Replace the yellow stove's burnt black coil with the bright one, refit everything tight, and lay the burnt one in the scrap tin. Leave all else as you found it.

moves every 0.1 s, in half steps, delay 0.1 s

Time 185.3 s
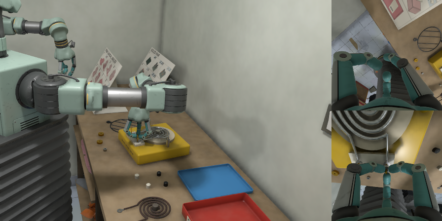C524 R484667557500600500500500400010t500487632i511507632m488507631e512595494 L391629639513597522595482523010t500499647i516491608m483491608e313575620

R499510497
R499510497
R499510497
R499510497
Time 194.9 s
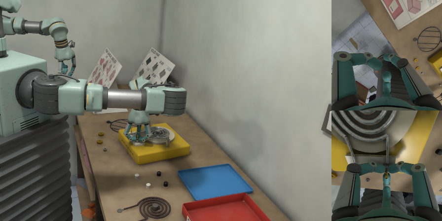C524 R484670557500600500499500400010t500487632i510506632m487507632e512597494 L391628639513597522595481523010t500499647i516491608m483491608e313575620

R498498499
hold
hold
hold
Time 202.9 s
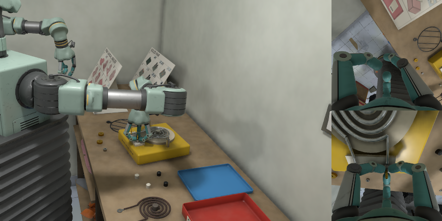C524 R484670558500600500500500400010t500488632i511506632m488508631e512597494 L391628639513597522595482523010t500499647i516491608m483491608e313575620

R499514497
R499498497500500500500i492496496m508494495
Rm508494495
hold
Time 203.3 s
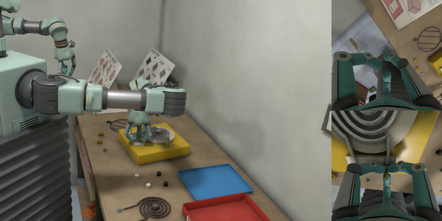C524 R484670558500600500500500400010t500488632i511505632m487507632e512597494 L391629639513597522595482523010t500499647i516491608m483491608e313575620

Rt500506496m509494494
hold
hold
R498486496
R498476496t500504497i495498497m506496495
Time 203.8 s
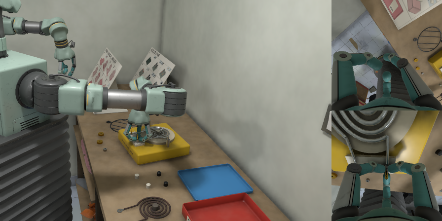C524 R484670558500600500500500400010t500488632i511505632m487507632e512597494 L391628639513597522595482523010t500499647i516491608m483491608e313575620

R498466499t500504498
R498468499m506496496
R498476499
hold
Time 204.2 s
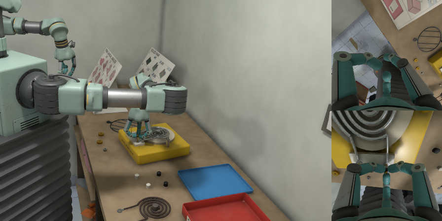C524 R484665557500600500499500400010t500488632i510506632m487507632e512594494 L391628639513597522595482523010t500499647i516491608m483491608e313575620

hold
hold
R498498499
R498502499
R498506499
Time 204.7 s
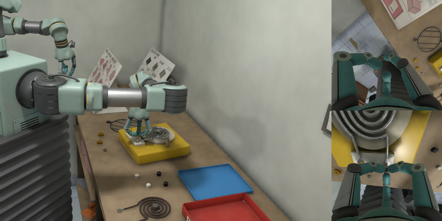C524 R484664557500600500500500400010t500488632i510506632m487507632e512594494 L391628639513597522595482523010t500499647i516491608m483491608e313575620

R498508499
R498510499
R498510499
R498510499
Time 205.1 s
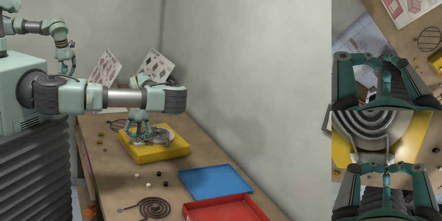C524 R484666558500600500500500400010t500488632i510506632m487507632e512595494 L391628639513597522595482523010t500499647i516491608m483491608e313575620

R498508499
R499508497
R499508497
R499508497
